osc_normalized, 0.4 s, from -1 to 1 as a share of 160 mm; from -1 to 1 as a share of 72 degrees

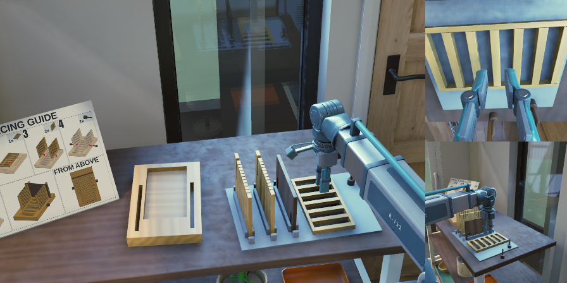R 178 -554 86, 0 0 -100, 4 -100 0, 22. Base. Camera 591 770 1208, -7 -81 -58, -99 12 -4

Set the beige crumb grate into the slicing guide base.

[-0.001, 0.001, -0.045, 0.000, 0.000, 0.000, 0.54, 0.000, 0.000, 0.000]
